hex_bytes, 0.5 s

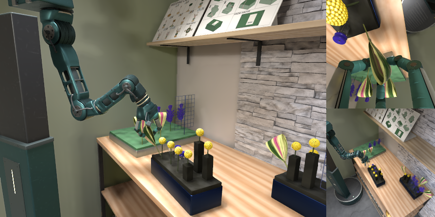R -64 313 956, 1 92 39, -93 -13 35, 28, tips 0 -22 150, 21 12 151, -18 11 150. Base. Camera 489, 0 21 98, 100 -1 0

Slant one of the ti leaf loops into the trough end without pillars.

81A7EF8188228147EBE968007E28218A483E84A779809839800800800
